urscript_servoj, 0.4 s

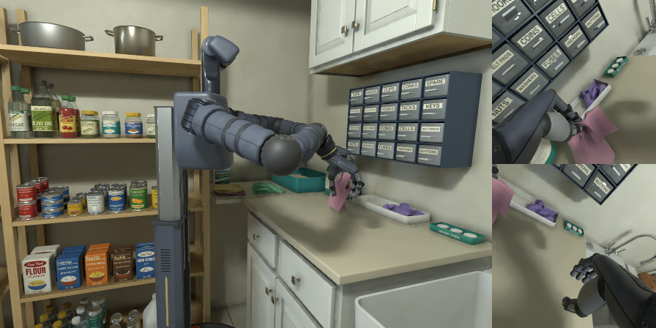R joints 69 43 -73 118 43 -84 67, 527 -129 1068, 0 0 -100, 100 7 0, 43, tips 15 18 124, 21 76 125, 4 76 125, -13 76 122, -28 78 109. L joints 86 46 -94 112 33 -71 82, 605 167 1092, 25 1 -97, -97 -6 -25, 0, tips 15 -36 125, 21 -49 125, 4 -51 126, -13 -47 121, -28 -49 109. Torso joints 807. Base. Camera 288 -1078 1286, -9 99 -13, 100 10 1
servoj([1.1966, 0.7498, -1.2773, 2.0583, 0.7509, -1.4704, 1.1685]) # right
rq_move(141) # right
set_thumb([0.015, 0.018, 0.124]) # right
set_index([0.021, 0.076, 0.125]) # right
set_middle([0.004, 0.076, 0.125]) # right
set_ring([-0.013, 0.076, 0.122]) # right
set_little([-0.028, 0.078, 0.109]) # right
servoj([1.4924, 0.8001, -1.6419, 1.9549, 0.5813, -1.2394, 1.4290]) # left
rq_move(255) # left
set_thumb([0.015, -0.036, 0.125]) # left
set_index([0.021, -0.049, 0.125]) # left
set_middle([0.004, -0.051, 0.126]) # left
set_ring([-0.013, -0.047, 0.121]) # left
set_little([-0.028, -0.049, 0.109]) # left
set_torso([0.807])
set_base([0.000, 0.000, 0.0000])

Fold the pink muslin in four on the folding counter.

rq_move(140) # right
set_thumb([0.017, -0.056, 0.118]) # left
set_index([0.020, -0.038, 0.121]) # left
set_middle([0.005, -0.044, 0.123]) # left
set_little([-0.028, -0.050, 0.109]) # left
set_base([0.000, 0.000, -0.0001])
